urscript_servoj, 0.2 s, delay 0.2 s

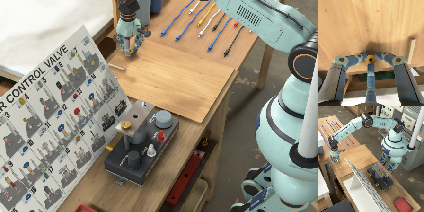R joints 9 61 56 1 58 -60, 649 -107 27, 0 1 -100, 65 76 0, 22, tips 0 -20 146, 17 9 146, -16 9 146. Torso joints 309. Base. Camera -49 1047 1067, 31 -63 -71, -89 -45 1
servoj([0.1615, 1.0702, 0.9759, 0.0243, 1.0062, -1.0430])
rq_move(216)
set_thumb([0.000, -0.020, 0.146])
set_index([0.017, 0.009, 0.146])
set_middle([-0.016, 0.009, 0.146])
set_torso([0.309])
set_base([0.000, 0.000, 0.0000])

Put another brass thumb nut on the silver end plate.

servoj([0.1616, 1.0628, 0.9791, 0.0242, 1.0100, -1.0430])
rq_move(243)
set_thumb([0.000, -0.011, 0.143])
set_index([0.006, 0.003, 0.141])
set_middle([-0.003, 0.002, 0.140])
